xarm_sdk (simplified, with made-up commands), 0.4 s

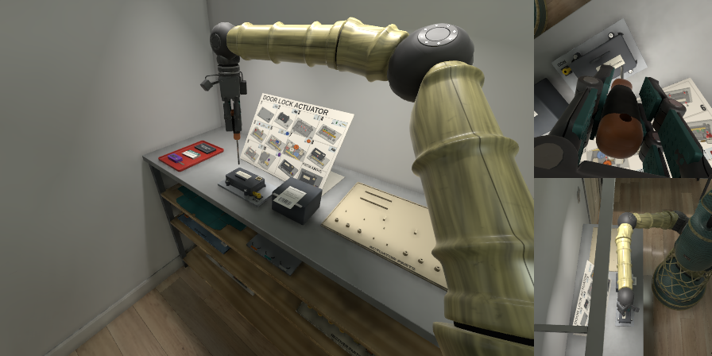R 857 -31 234, 1 -1 -100, 100 -8 1, 30. Base. Camera 138 -16 490, 82 -14 -55, -17 -98 0
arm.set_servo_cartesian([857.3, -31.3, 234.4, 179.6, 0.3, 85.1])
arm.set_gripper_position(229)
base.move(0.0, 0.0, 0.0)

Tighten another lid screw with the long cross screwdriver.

arm.set_servo_cartesian([874.8, -53.8, 224.8, 180.2, 0.5, 121.7])
arm.set_gripper_position(2)
